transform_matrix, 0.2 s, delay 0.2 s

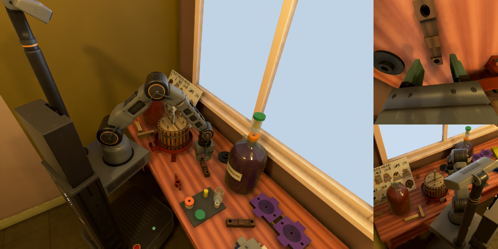R 370 -328 58, 0 0 -100, -76 65 0, 58. Base. Camera -303 -705 874, 64 47 -61, 60 -80 2
matrix: -0.649 -0.761 -0.001 0.370 -0.761 0.649 0.002 -0.328 -0.001 0.002 -1.000 0.058; gripper: 0.058
base: 0.000 0.000 0.000

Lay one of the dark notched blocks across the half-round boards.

matrix: -0.656 -0.755 -0.001 0.370 -0.755 0.656 0.003 -0.328 -0.001 0.003 -1.000 0.021; gripper: 0.018
base: 0.000 0.000 -0.001
